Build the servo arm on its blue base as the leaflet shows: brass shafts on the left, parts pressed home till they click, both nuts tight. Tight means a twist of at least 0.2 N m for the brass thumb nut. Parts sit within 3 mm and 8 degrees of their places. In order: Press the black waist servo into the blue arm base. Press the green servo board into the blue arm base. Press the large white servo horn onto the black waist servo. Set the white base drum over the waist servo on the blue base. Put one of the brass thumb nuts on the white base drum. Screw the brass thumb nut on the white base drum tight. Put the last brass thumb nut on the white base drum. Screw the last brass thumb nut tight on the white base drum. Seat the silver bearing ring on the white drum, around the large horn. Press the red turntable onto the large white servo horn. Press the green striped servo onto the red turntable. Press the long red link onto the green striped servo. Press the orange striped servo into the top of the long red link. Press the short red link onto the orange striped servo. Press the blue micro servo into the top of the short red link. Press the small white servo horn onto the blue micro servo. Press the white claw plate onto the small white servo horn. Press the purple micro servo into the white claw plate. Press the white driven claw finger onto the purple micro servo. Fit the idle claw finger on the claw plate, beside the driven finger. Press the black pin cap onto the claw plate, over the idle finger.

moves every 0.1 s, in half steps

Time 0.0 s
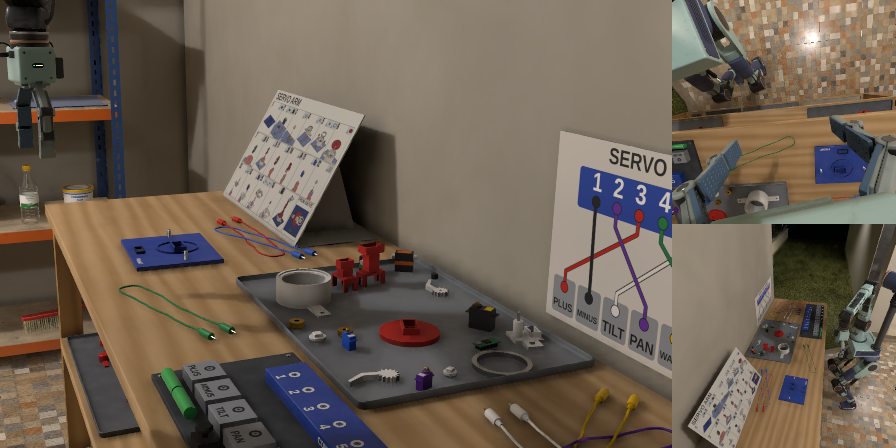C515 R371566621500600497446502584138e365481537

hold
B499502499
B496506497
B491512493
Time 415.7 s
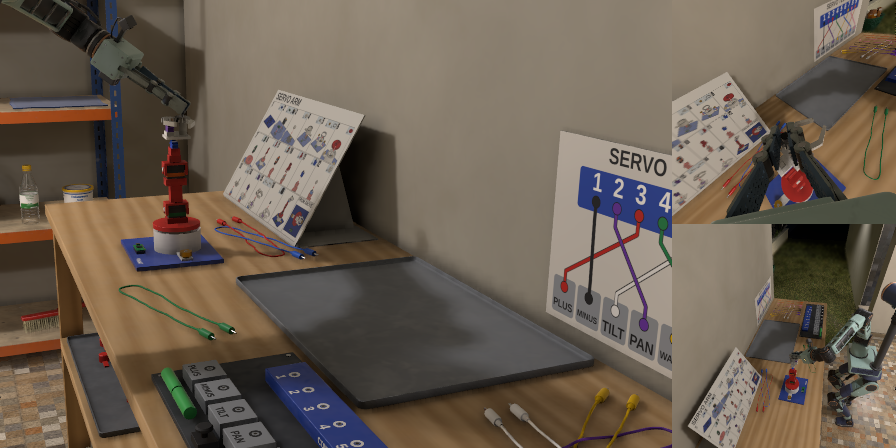C515 R420552692581557489486500401013e350496615

R500506500
hold
R500506500
hold
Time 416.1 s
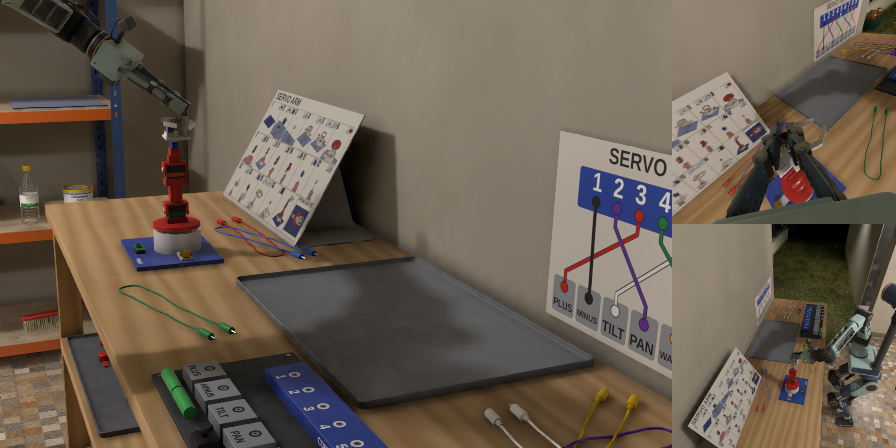C515 R420553692581557489486500401013e350496615

hold
hold
R500512500
R500518500
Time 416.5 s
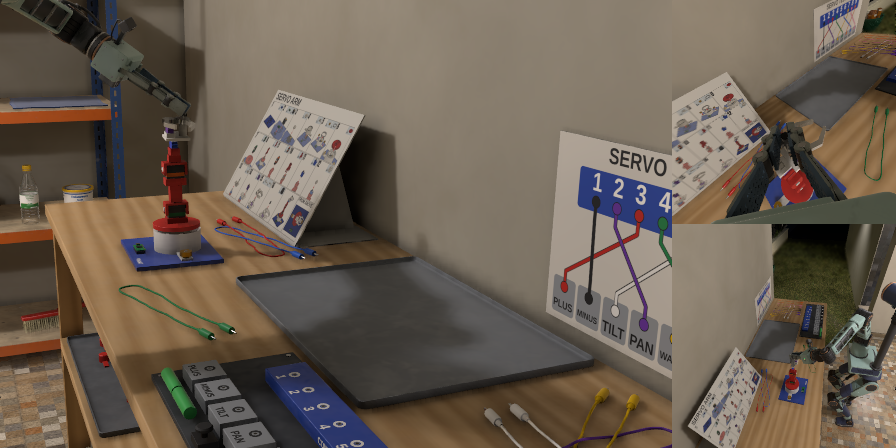C515 R420553692582557489486501401013e350496615

R501524502
R499526503
R498524504
hold
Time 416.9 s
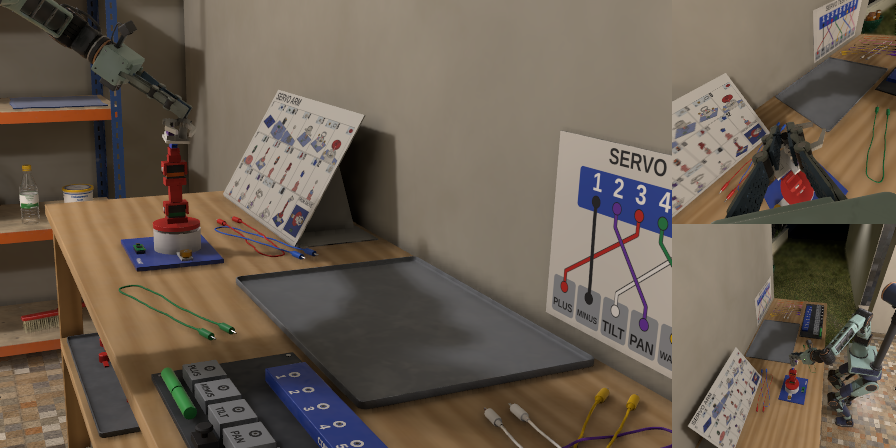C515 R421554691582556489486501401013e350496616

R494510506
R494500506
R496494505
R498492504
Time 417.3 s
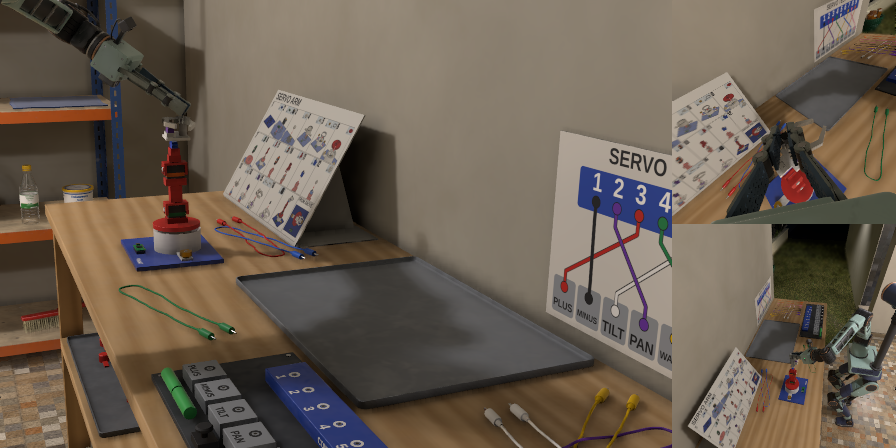C515 R420552692581557489486500401013e350496615

R498496501
R500498500
hold
hold
hold
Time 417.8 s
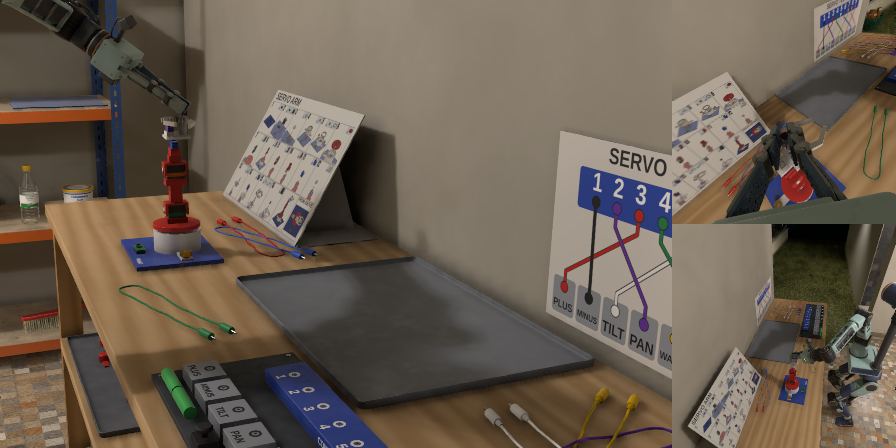C515 R420552692581557489486500401013e350496615

hold
R500502500
hold
R500504500
R500504500
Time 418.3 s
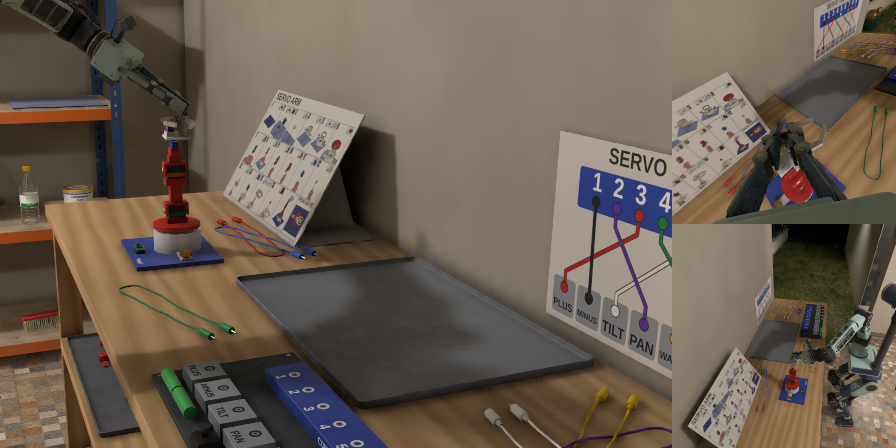C515 R420552692581557489486500401013e350496615

R500506500
hold
R500506500
hold
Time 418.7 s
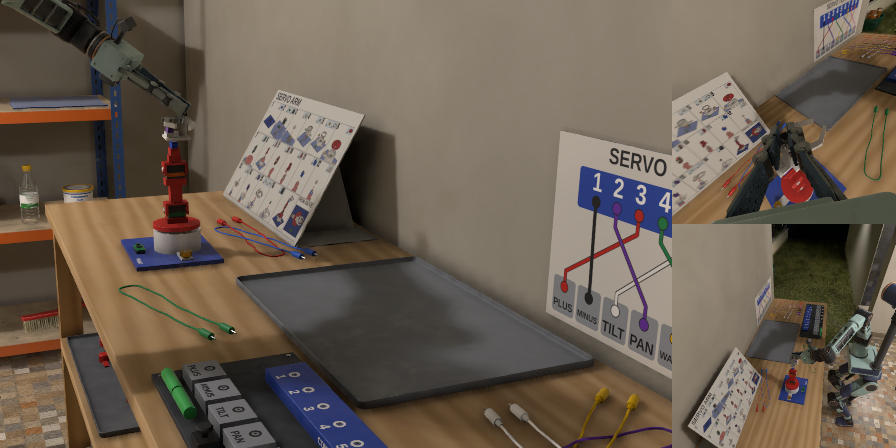C515 R420553692581557489486500401013e350496615

hold
R498496501
R498490501
R500490500
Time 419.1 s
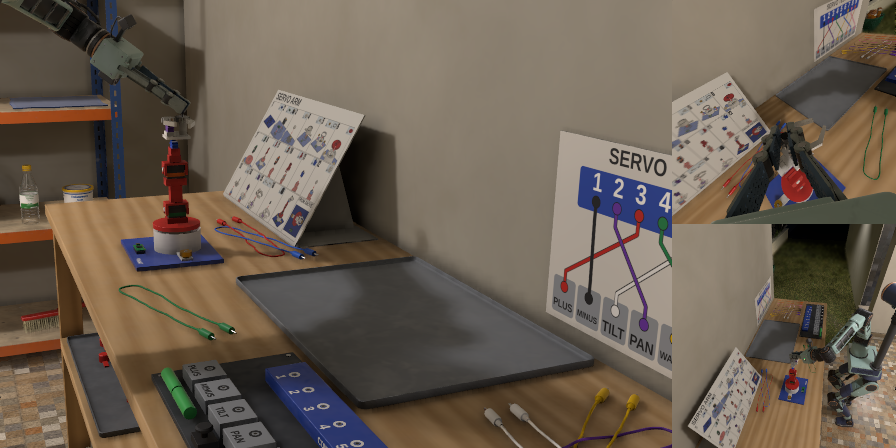C515 R420551692581557489486500401013e350496615

hold
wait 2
R498502501
R498506501
R499508503
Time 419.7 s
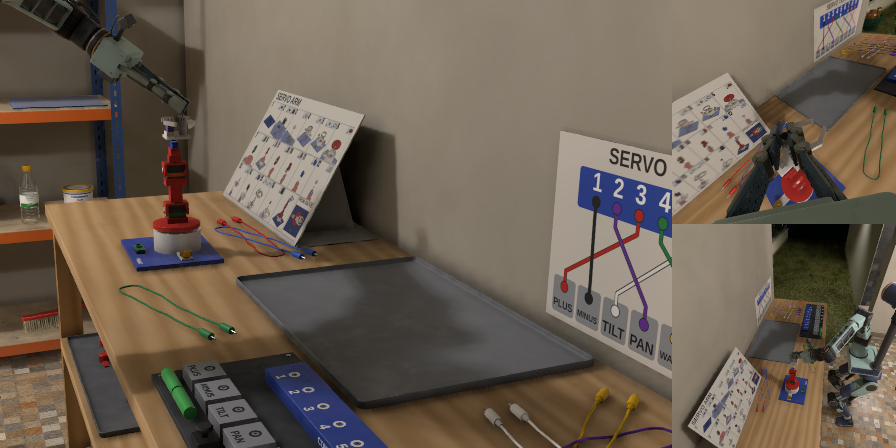C515 R420552692581557489486500401013e350495615

R499508503
R500506500
hold
hold
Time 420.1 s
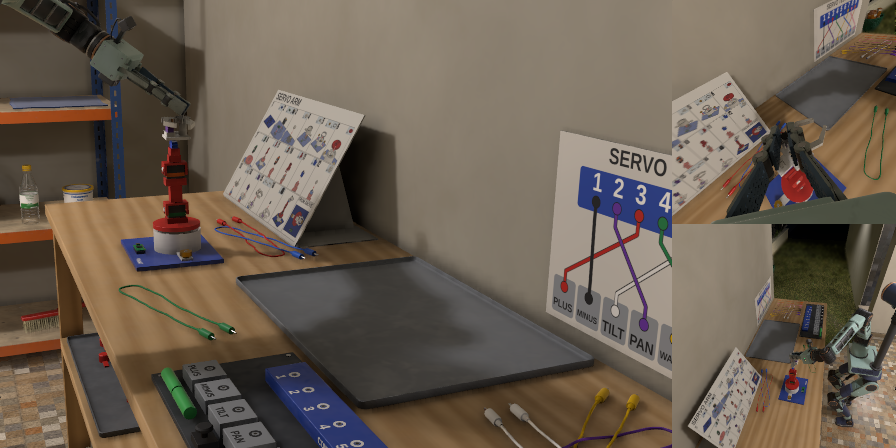C515 R420552692581557489486500401013e350496615

hold
R500508500
R500514500
R500518500
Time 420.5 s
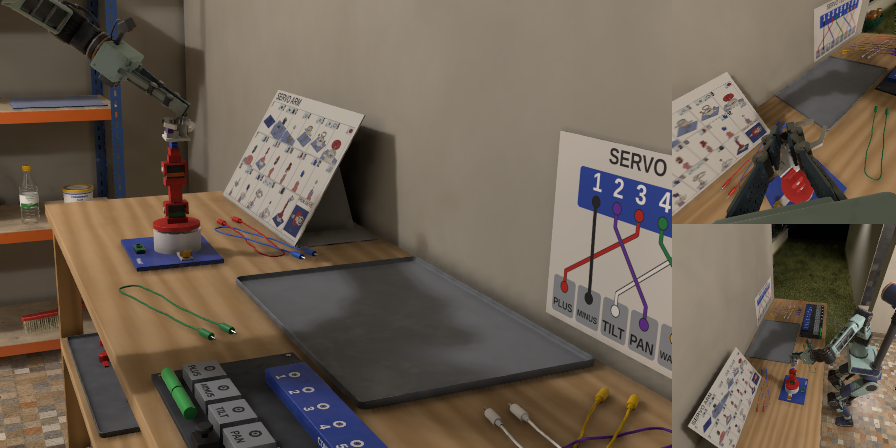C515 R420553692582557489486501401013e350496615

R499520503
R499518503
hold
R497508502
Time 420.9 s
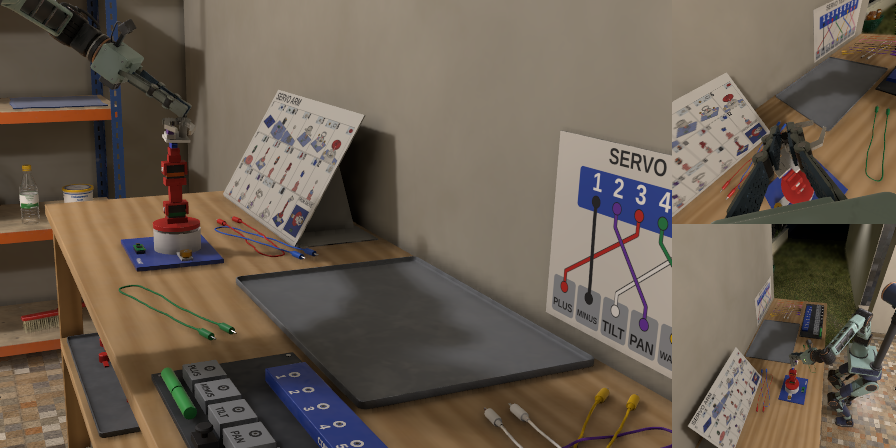C515 R420554692582556489486501401013e350496616

R495500503
R498496504
R499496503
R500496500
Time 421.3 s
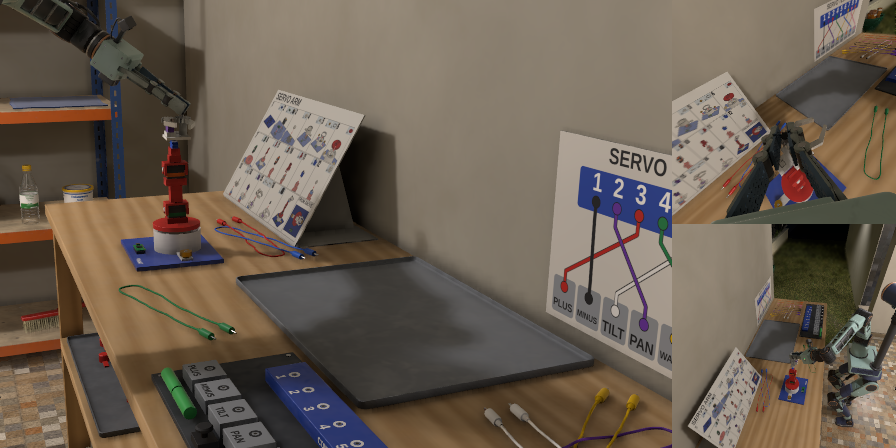C515 R420552693581557489486500401013e350496615

hold
hold
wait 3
R500502500
R500504500
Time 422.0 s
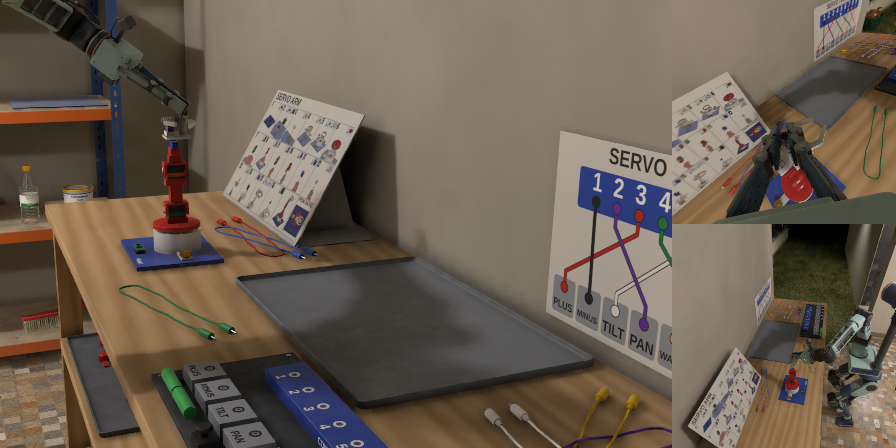C515 R420552692581557489486500401013e350496615

R500504500
R500506500
hold
R500506500
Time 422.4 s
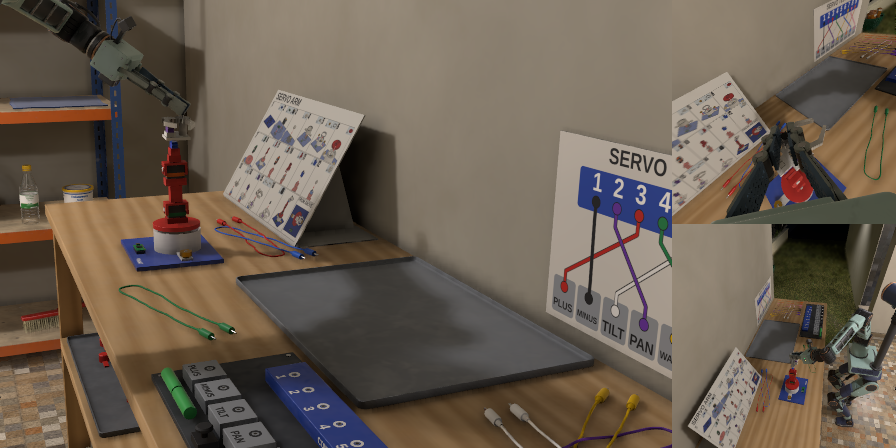C515 R420553692581557489486500401013e350496615

hold
hold
R499512503
R501518502
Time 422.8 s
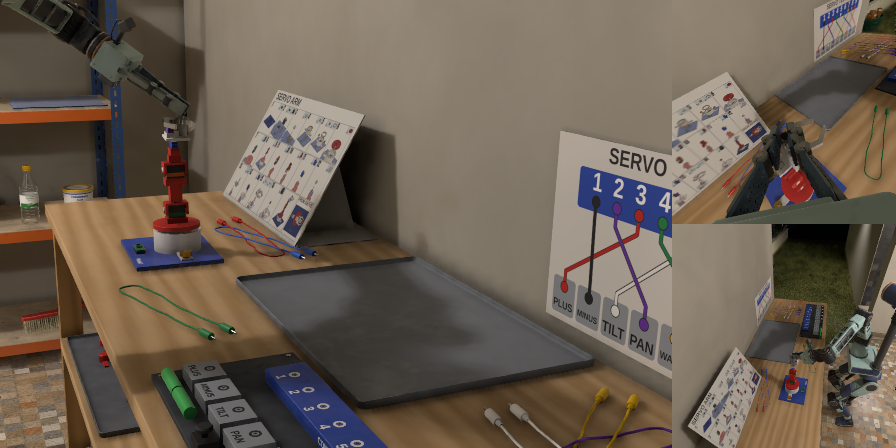C515 R420553692582557489486501401013e350496615

R501522502
R498526501
hold
R496520505
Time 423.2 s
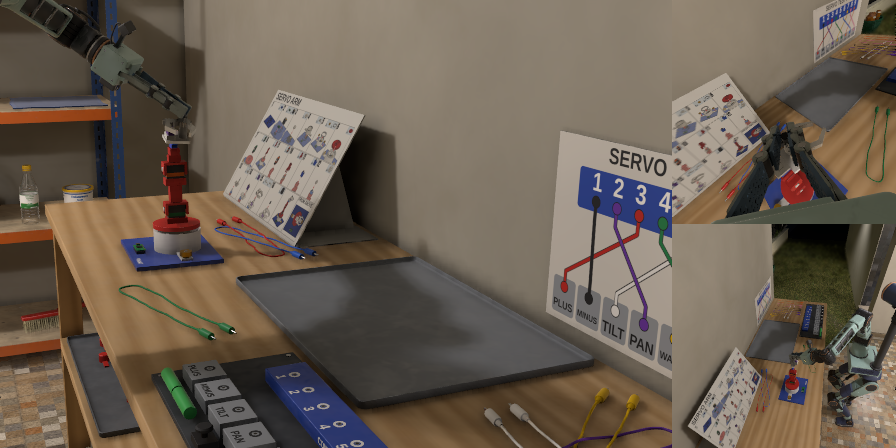C515 R420554692582556489486501401013e350496616

R496510505
R496500505
R496494505
R498494504
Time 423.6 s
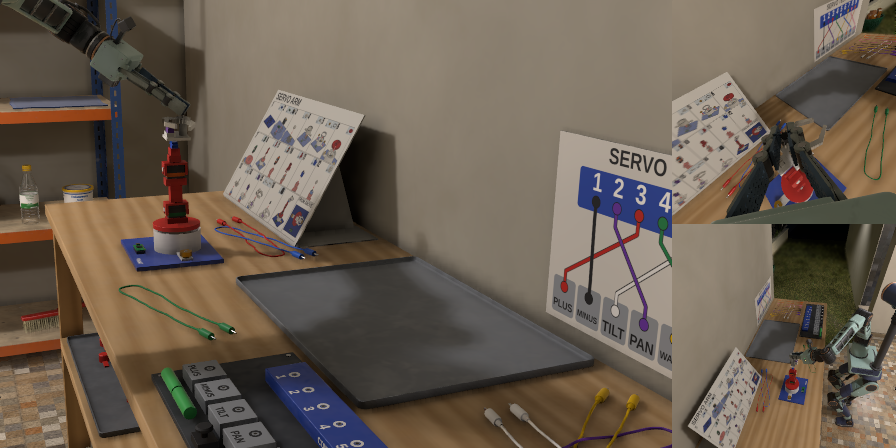C515 R420553692581557489486500401013e350496615

R498496501
R500498500
hold
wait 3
R500502500
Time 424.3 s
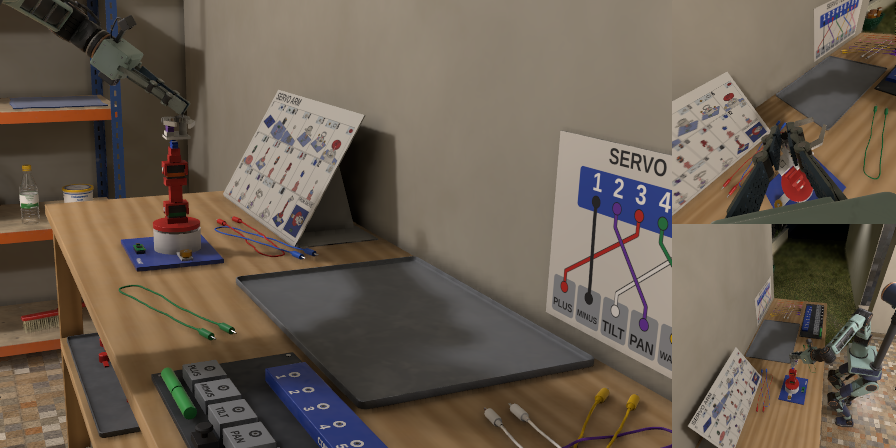C515 R420552692581557489486500401013e350496615

R500504500
R500504500
R500504500
R500506500
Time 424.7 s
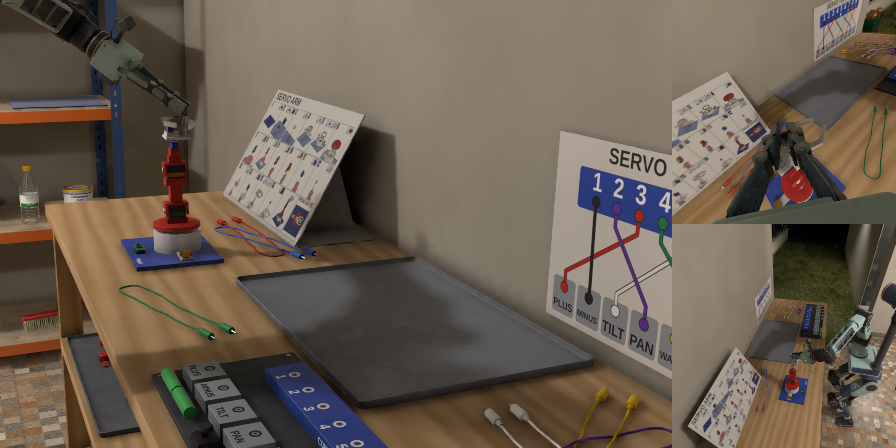C515 R420552692581557489486500401013e350496615

hold
hold
R501496502
R501490502
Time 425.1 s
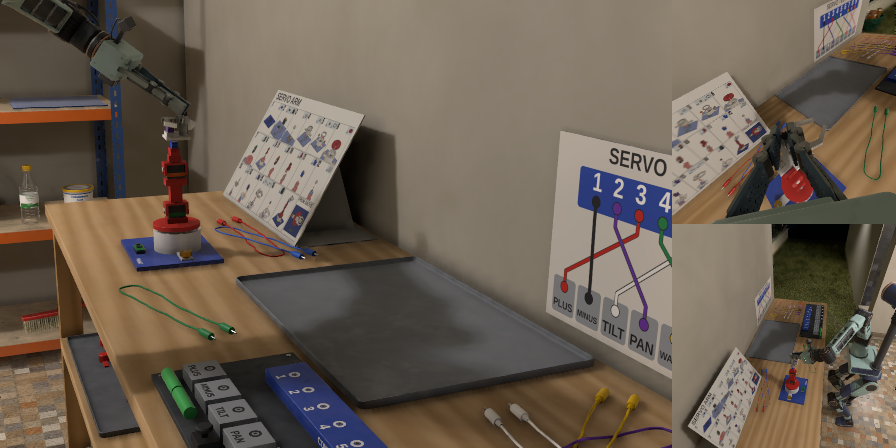C515 R420552692581557489486500401013e350496615

R500490500
hold
hold
hold
hold
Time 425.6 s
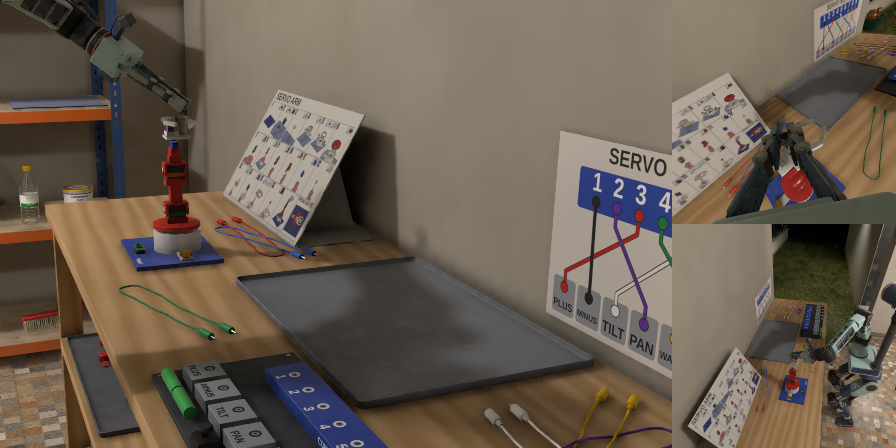C515 R420551692581557489486500401013e350495615

R502504499
R503508498
R504508500
R501506502
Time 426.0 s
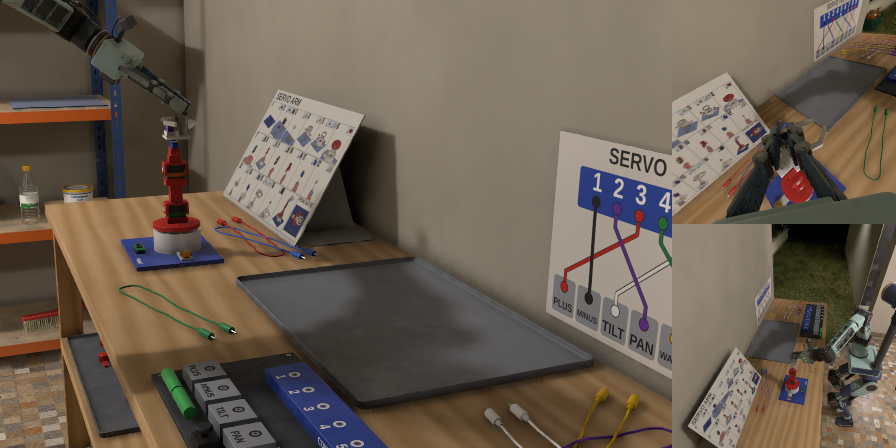C515 R420552692581557489486500401013e350496615

R500504500
hold
hold
hold
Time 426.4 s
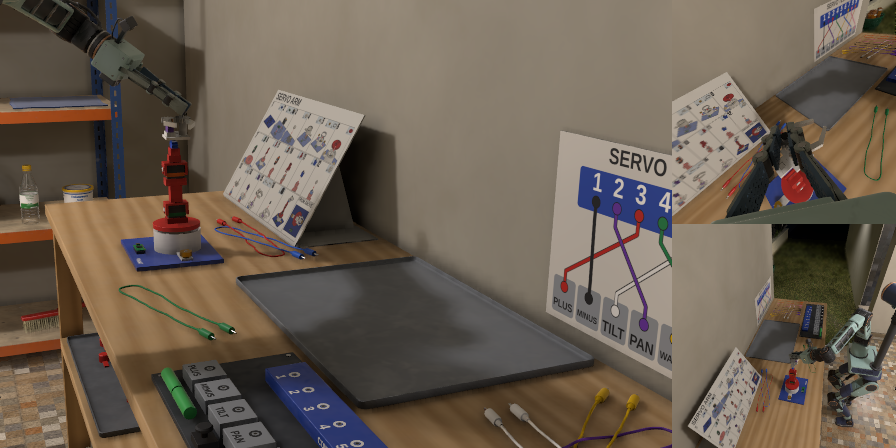C515 R420552692581557489486500401013e350496615

R500508500
R500514500
R501516502
R500514500
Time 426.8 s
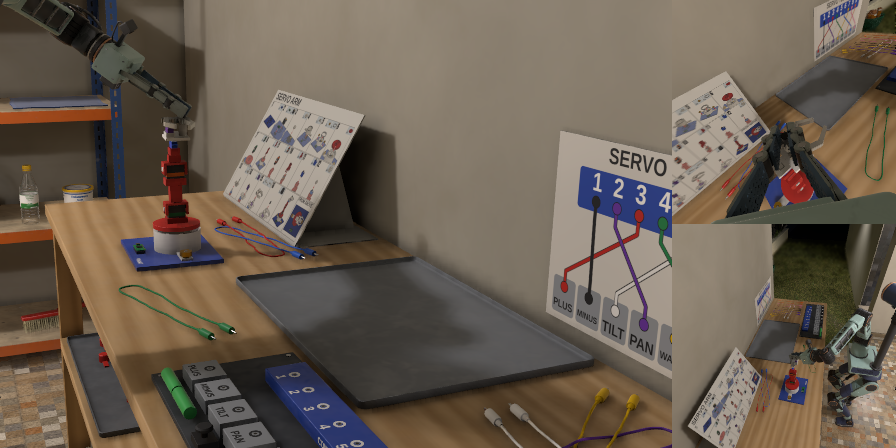C515 R421554692581557489486501401013e350496615

hold
hold
R498502504
R498496504
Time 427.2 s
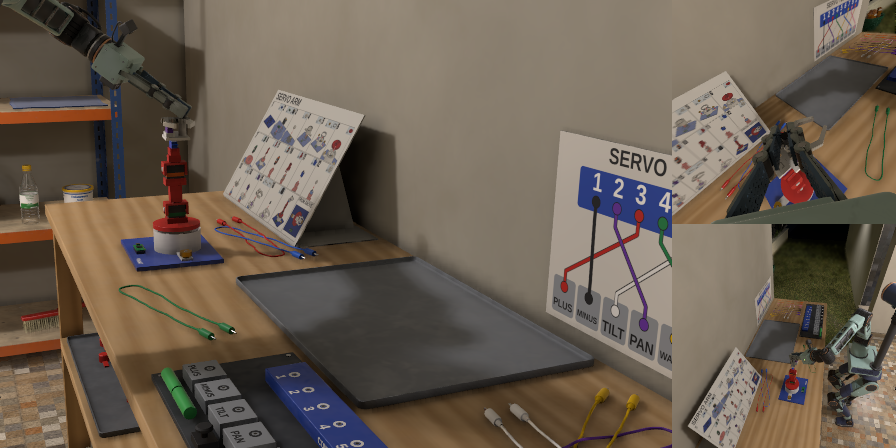C515 R420554692581557489486500401013e350496615

R498490501
R500488500
hold
R500490500
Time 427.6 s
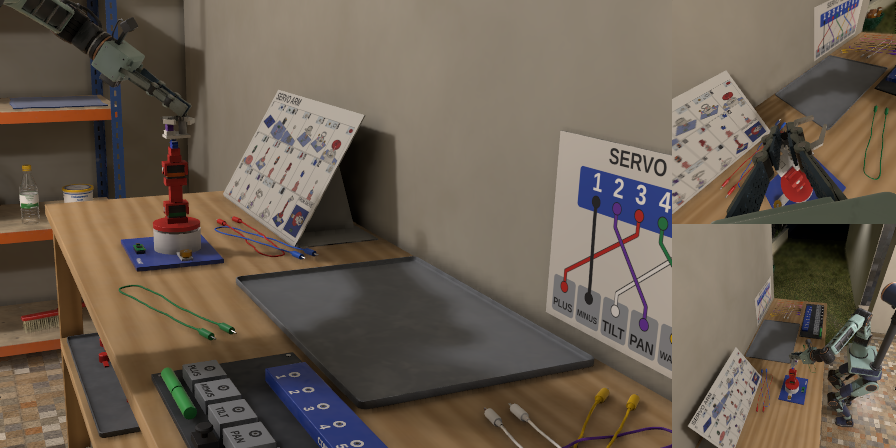C515 R420553692581558489486500401013e350496615

hold
hold
hold
R499498498500500500500
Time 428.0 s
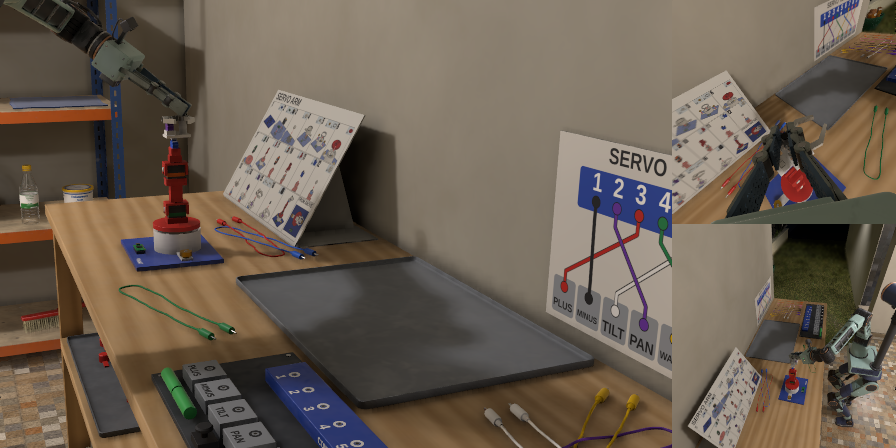C515 R420553693581558489486500401013e351496615

hold
hold
hold
R499500498
hold
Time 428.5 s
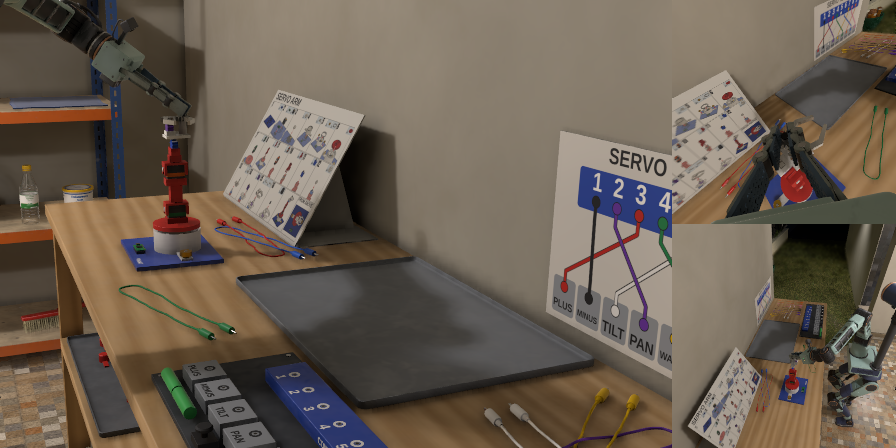C515 R420553692581558489486500401013e351496615

hold
R500498500
R500500500
hold
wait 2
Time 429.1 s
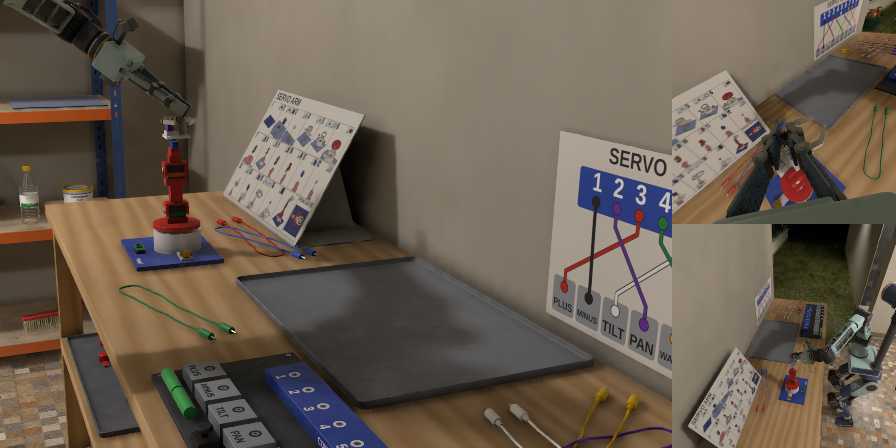C515 R420553692581558489486500401013e351496615

R499498498500500500510
hold
hold
hold
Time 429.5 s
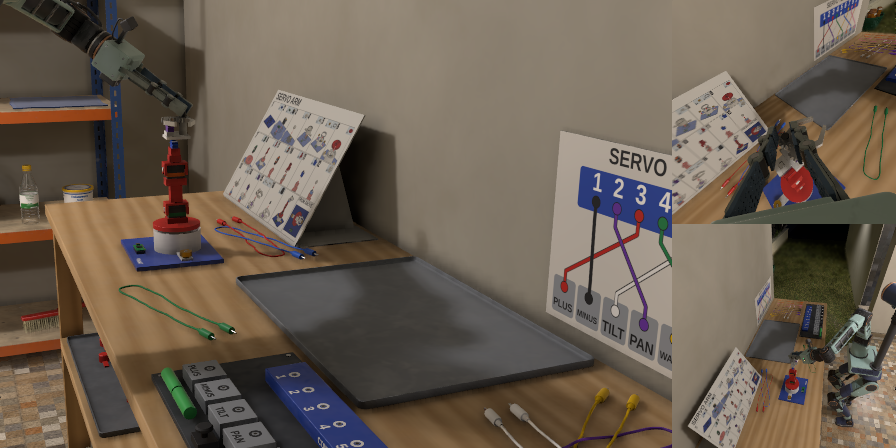C515 R420553692581558489486500401023e351496615

R498500501
R500480500
R501456497500500500504
R498446475503500508500
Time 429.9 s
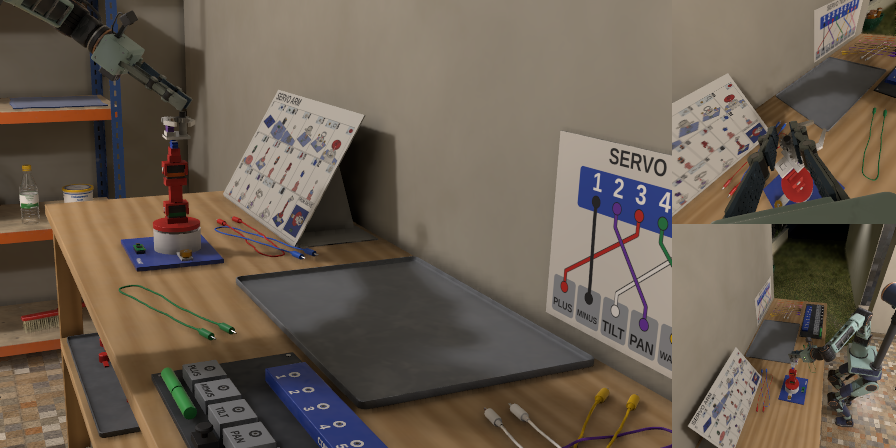C515 R420548692581558489486500401025e351495614

R494450449504500517531
R495458425504500528500
R492470410505500537527
R492482406505502542500
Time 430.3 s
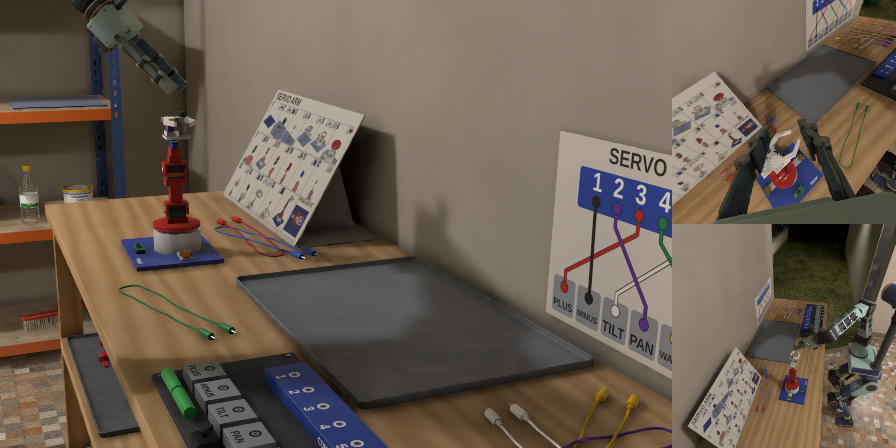C515 R419540677568572491487501401058e352486598

R490490407504502540500
R490500418504502533500
R492506432502502525500
R495512451501500516500
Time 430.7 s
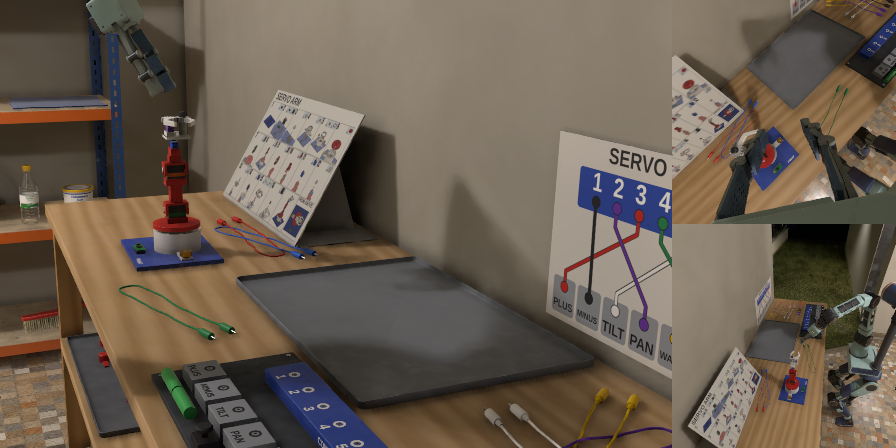C515 R417539660549587494487501401060e352481582

R498516471500500507500
R499512487
R500504496
hold
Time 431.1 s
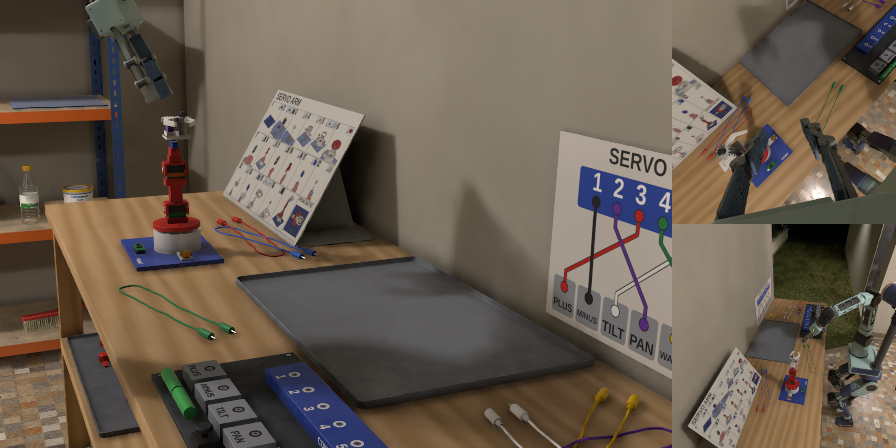C515 R417541656546588494487501401060e351480578

hold
hold
hold
hold
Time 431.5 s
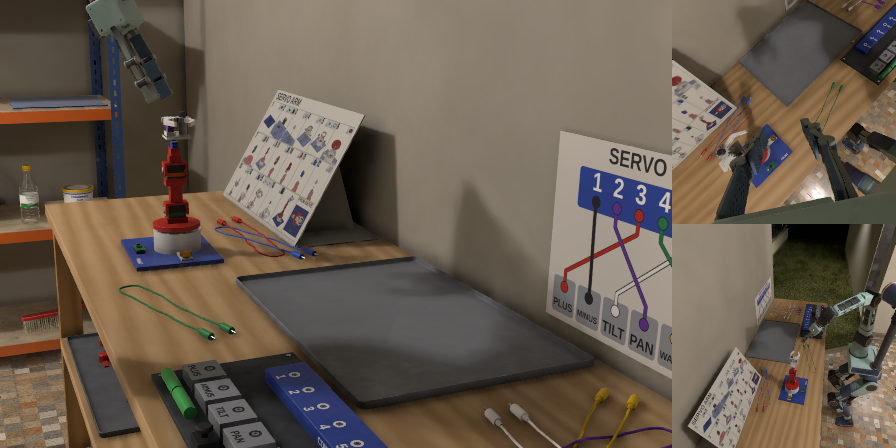C515 R417541655546588494487500401060e351480578

hold
hold
hold
hold
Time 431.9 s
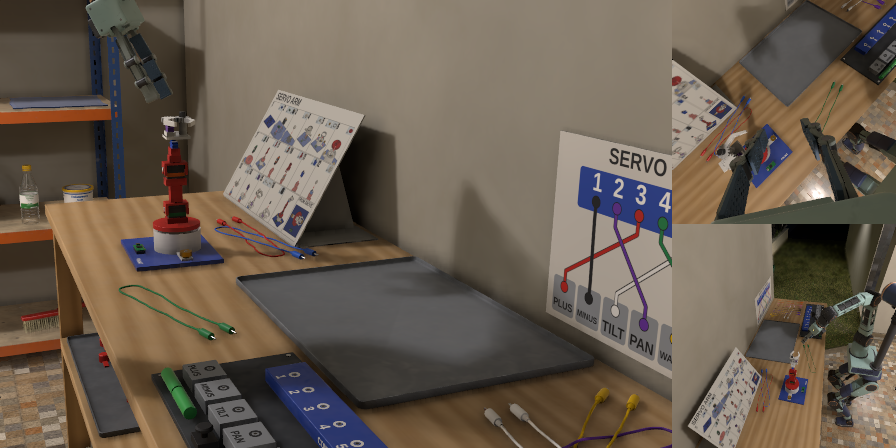C515 R417541655546588494487500401060e351480578

done
